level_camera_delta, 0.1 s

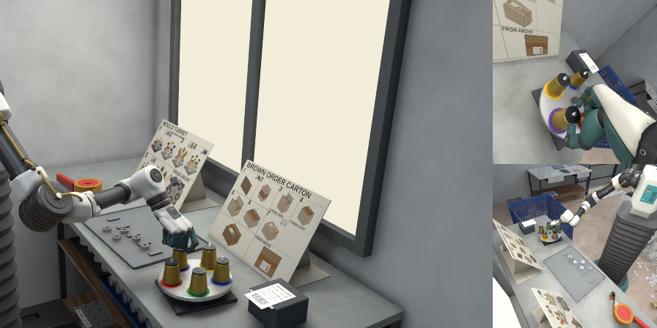R -145 720 1351, 0 100 0, 87 0 -49, 22, tips 17 21 108, 17 71 107, 6 45 63, -10 43 56, -22 41 51. Base. Camera 827, 2 31 95, 100 -7 0

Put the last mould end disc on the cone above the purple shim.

R500500500500500500505t499496500i500505500m500499506r500497505l500499503 B500500500
